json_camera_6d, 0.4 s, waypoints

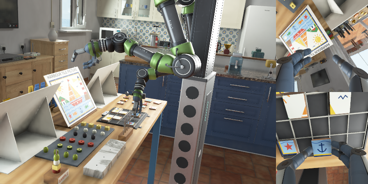R -10 132 1605, -8 96 27, 28 -24 93, 45, tips 0 -31 145, 12 31 146, -12 30 146. L -292 -149 1308, -72 49 49, -67 -31 -67, 53, tips 0 36 145, 12 -35 147, -12 -34 146. Base. Camera 588, 9 -96 -26
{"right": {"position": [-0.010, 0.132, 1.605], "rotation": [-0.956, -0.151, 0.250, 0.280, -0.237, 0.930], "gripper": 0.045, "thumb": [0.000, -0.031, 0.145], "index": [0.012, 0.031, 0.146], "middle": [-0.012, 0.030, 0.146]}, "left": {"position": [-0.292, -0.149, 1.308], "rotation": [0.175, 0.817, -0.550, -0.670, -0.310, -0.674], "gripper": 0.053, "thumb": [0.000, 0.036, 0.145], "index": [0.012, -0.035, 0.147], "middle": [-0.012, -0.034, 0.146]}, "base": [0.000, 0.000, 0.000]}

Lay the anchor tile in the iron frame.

{"right": {"position": [-0.011, 0.152, 1.610], "rotation": [-0.960, -0.138, 0.244, 0.272, -0.242, 0.931], "gripper": 0.030, "thumb": [0.000, -0.028, 0.144], "index": [0.012, 0.028, 0.146], "middle": [-0.012, 0.027, 0.146]}, "left": {"position": [-0.292, -0.149, 1.308], "rotation": [0.175, 0.816, -0.550, -0.670, -0.311, -0.674], "gripper": 0.054, "thumb": [0.000, 0.036, 0.145], "index": [0.012, -0.036, 0.146], "middle": [-0.012, -0.034, 0.146]}, "base": [0.000, 0.000, 0.000]}
